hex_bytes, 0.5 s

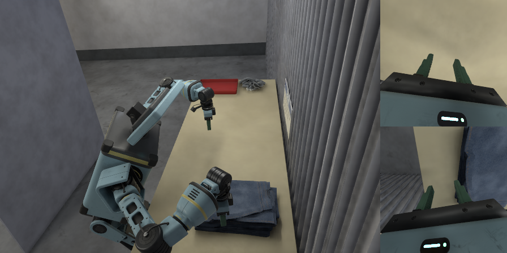R 34 920 741, 1 100 0, -5 0 100, 50. L 19 917 1420, 1 100 0, -2 0 100, 50. Base. Camera 1127, -6 54 84, 99 10 0

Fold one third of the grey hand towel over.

8008008008008008008A98008008008008008008B381F8E07F2
